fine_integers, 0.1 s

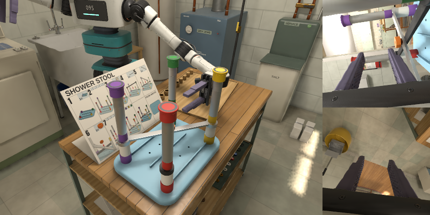R 487 -160 442, 42 1 -91, -3 100 0, 54. L 465 636 208, 94 -34 0, 0 0 -100, 54. Base. Camera 1104 804 618, -77 -33 -55, -39 92 0
48741,-15978,44214,-387,27105,89,5401,46533,63560,20837,-10281,14554,-14595,5384,0,0,0

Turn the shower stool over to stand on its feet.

48739,-15978,43964,-387,27106,90,5401,46539,63567,20597,-10287,14566,-14582,5384,0,1,-4
